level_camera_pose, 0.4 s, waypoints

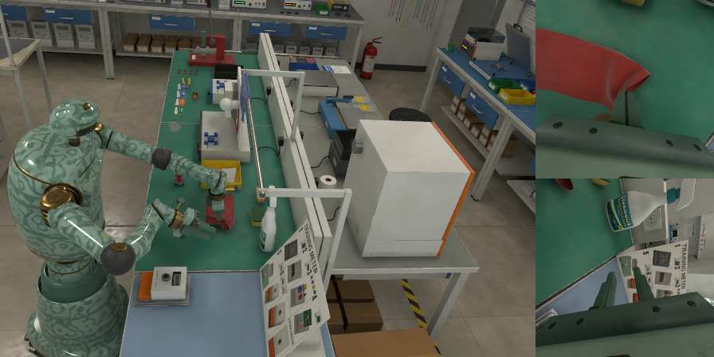R -106 1138 1215, 86 50 10, 50 -87 4, 30. L -87 1245 1433, 7 99 9, 12 8 -99, 2. Base. Camera 2107, 6 58 81, 100 -9 0
R474784554586550510550413504030 L478811608507599509512508401002 B500500500

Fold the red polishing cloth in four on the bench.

L478805613507599512512511401000
